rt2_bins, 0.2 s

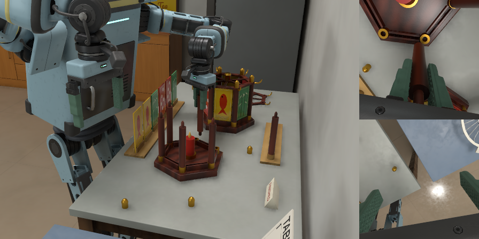R 412 -381 371, 0 0 -100, 0 -100 0, 110. L 349 170 185, 2 0 -100, -95 31 -2, 21. Base. Camera 956 -905 690, -49 76 -42, 84 54 0

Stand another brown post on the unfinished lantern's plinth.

0 128 128 128 128 128 128 0 121 124 125 128 128 128 255 128 128 128
